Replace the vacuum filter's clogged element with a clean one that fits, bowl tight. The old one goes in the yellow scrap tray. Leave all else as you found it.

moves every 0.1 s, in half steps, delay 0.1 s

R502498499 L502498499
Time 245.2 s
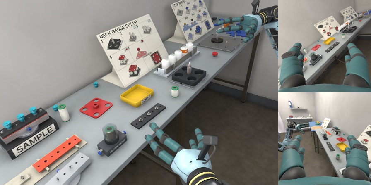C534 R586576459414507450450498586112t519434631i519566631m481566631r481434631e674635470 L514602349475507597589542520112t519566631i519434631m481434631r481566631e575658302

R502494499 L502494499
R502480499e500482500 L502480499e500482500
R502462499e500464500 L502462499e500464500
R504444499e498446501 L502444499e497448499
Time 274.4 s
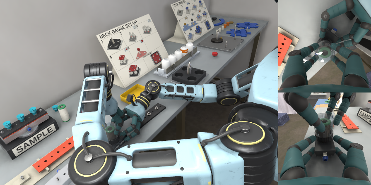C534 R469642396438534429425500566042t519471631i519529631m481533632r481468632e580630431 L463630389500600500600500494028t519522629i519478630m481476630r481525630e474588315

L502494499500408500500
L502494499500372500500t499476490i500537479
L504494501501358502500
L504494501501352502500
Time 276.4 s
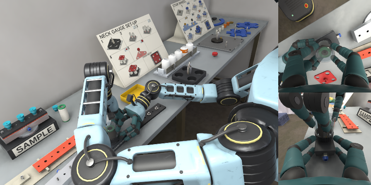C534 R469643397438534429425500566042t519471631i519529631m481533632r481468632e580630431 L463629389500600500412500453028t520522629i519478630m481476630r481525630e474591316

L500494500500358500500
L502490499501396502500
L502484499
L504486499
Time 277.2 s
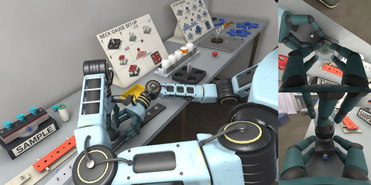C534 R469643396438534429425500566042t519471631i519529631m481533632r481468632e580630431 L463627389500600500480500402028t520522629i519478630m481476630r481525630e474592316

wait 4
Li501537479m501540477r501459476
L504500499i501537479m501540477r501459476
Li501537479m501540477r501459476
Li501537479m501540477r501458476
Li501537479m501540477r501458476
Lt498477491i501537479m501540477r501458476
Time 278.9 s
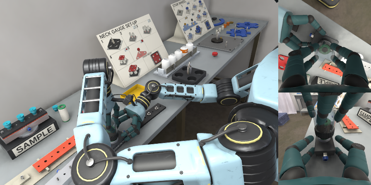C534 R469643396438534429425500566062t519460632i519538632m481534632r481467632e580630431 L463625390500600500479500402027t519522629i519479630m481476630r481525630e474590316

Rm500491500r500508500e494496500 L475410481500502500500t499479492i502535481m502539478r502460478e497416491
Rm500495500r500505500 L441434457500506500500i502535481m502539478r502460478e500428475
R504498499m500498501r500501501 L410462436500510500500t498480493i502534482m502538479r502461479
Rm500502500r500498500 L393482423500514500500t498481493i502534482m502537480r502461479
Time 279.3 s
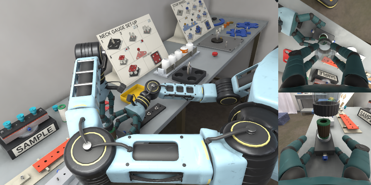C534 R469643397439534429424500565089t519447631i519553631m481534633r481466633e579630431 L459612387500600500478500402027t520521629i519479630m481476630r481525630e473578315

Rm500505500r500494500 L385492417500514500500i502533483m502537480r502462480
Rm500508500r500491500 L385496417500514500500i502533483m502537480r502462480
Rm500512499r500487499 L393498423498514501500i502532484m502536481r502462481
R503498501m500514499r500487499 L410500436499512503500t498482494i502532484m502536481r502463481
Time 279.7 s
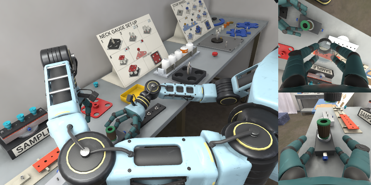C534 R469643396439535429424500565089t519447631i519553631m481538633r481461633e579630432 L441610375501600501471501404027t520521629i519479630m481476630r481525630e474576308

Rm500511498r500490498 L437500452499508503500i502532484m502536481r502463481
Rm500507499 L465500472i502532484m502536481r502463480
Rm500504499 Li502532484m502536481r502463480
Rr500498500 Li502531485m502536482r502463481
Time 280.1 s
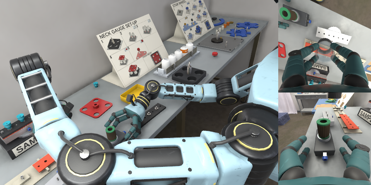C534 R469643396439534429424500565089t519447631i519553631m481551631r481449631e579630432 L429610366501600500466501406027t520522630i519479630m481476630r481525630e474575307

Rr500499500 L502498499499500503500i502531485m502535482r502463481
Li502531485m502535482r502463481
Li502531485m502535482r502463481
R501492497502502499500 Lt498482494i502531485m502535482r502463481
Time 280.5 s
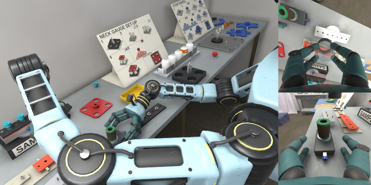C534 R469642396439534429424500565089t519447631i519553631m481553631r481447631e579630432 L428611365500600500466500406027t520522630i519479630m481476630r481525630e474575307

R500480494505506496500 Li502531485m502535482r502463481
R496462489509512490500 Li502531485m502535482r502464481
R492446482514518485500e487480511 Li502531485m502535482r502464481
R485440475515522482500 Li503530485m502535482r502464481
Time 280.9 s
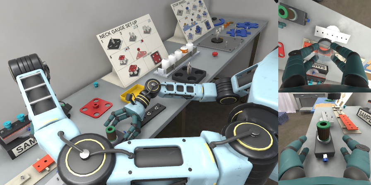C534 R469640396438537431426501567089t519447631i519553631m481553631r481447631e579629432 L428611366500600500466500406027t520522630i519479630m481476630r481525630e474575307

R481444469517524481500 Lt498483494i503530486m502535483r502464482
R478454467516522484500t500511500i500488500m500488500r500512500 Li503530486m502535483r502464482
R479466469514520487500 Li503530486m503535482r502464482
R483478476511514490500t500511500i500489500m500488500r500512500 Li503530485m503535482r503464481
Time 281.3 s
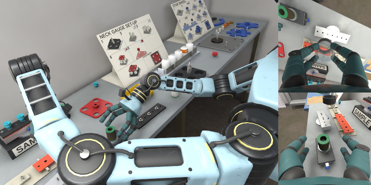C534 R465632392435550443435501576086t519449631i519551631m481552631r481449631e575625433 L428611365500600500466500406028t520522630i519479630m481476630r481525630e474575307

R490486484t500511500i500489500m500488500r500511500 Li503530485m503535482r503464481
Rt500512500i500488500m500488500r500512500 Li503530485m503535482r503464481
R501496496t500512500i500488500m500488500r500512500 Li503530485m503535482r503464481
Rt500512500i500488500m500488500r500512500 Li503531485m503535482r503463481
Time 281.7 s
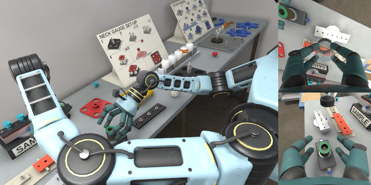C534 R463630388434555449440501580056t519464631i519537631m481536631r481463631e571621432 L428611365500600500466500406028t520522630i519479630m481476630r481525630e474575307

R502498499t500511500i500488500m500488500r500512500 Li503531485m503535482r503463481
Rt500509498i500487497m500487497r500513497 Li503531485m503535482r503463481
Rt500504500i500495500m500496500r500504500 Li503530485m503535482r503463481
Rt500508498i500488497m500488497r500512497 Li503530485m503535482r503463481
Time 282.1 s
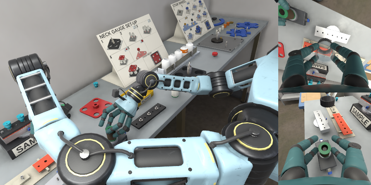C534 R462630388434555450440500580029t519478631i519523631m481523631r481476631e571621432 L428611366500600500466500406028t520522630i519479630m481476630r481525630e474575307

Rt500516494i500477491m500475490r500525490 Li503530486m503535482r503463481
Rt500518492i500473487m500470486r500530486 Li503530486m503535482r503463481
R504488499t500494502i500508502m500499500r500501500 Li503530486m503535482r503463481
R504468499t500487505 Li503530486m503535482r503463481
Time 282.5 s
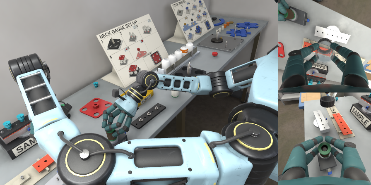C534 R462629388434555449440500580000t519492626i519504625m481521631r481478631e571621432 L428611366500600500466500406028t520522630i519478630m481476630r481525630e474575307

R504446501 Li503530486m503535482r503463481
R503428503500502500500r500503500 Li503530486m503535482r503464481
R508424516500504500500m500497500 Li503530486m503535482r503464481
R513432538500510500500i500501501r500504500e500482519 Li503530486m503535482r503464481
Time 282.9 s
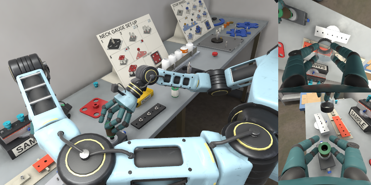C534 R462623388434555450440500580024t519479631i519520630m481523631r481477631e569618433 L428611366500600500466500406028t520522630i519478630m481476630r481525630e474575307

R522450569500518500500m500496500e517496530 Li503530486m503535482r503463481
R529470598500526500500r500505499e535508541 Li503530486m503535482r503463481
R536486617500532500500m500495499e548514547 Li503530486m503535482r503463481
R538494629500534500500e554516547 Li503530486m503535482r503463481
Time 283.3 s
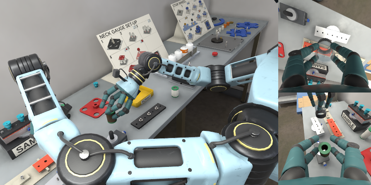C534 R465614397430555456447500585026t519479631i519521631m481523632r481477632e571617438 L428611365500600500466500406028t520522630i519478630m481476630r481525630e474575307

R539498631501534502500m500494499r500505499 Li503530486m503535482r503463481
R537500633500534500500m500494498r500506498 Li503530486m503535482r503463481
R537500633500536500500 Li503530486m503535482r503463481
R537500633500536500500m500494498 Li503530486m503535482r503463481
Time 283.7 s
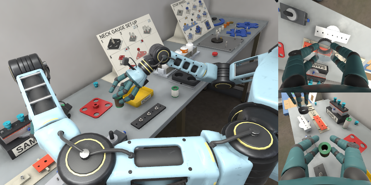C534 R470613418422555469464500593026t519479631i519521631m481523632r481477632e580619445 L428611366500600500466500406028t520522630i519478630m481476630r481525630e474575307

R539500632500536500500m500493498r500506498e549506532 Li503530486m503535482r503463481
R539500632500536500500r500507498e545504527 Li504530486m503535482r503463481
R539500631502536499500e542502524 Li504530486m503535482r503463481
R539504631502536499500e539500522 Li504530486m503535482r503463481
